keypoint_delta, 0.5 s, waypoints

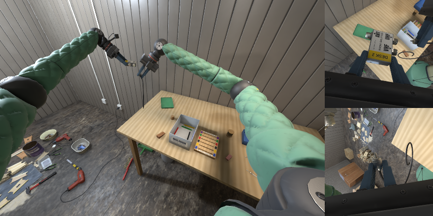R -140 277 714, -64 76 -9, 75 65 11, 17. L -255 227 830, 67 74 10, 14 0 -99, 50. Camera 687, 0 60 80, 100 0 0

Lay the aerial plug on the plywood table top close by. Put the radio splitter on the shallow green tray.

R448572476579559510560526507 L410500487499500509502500490
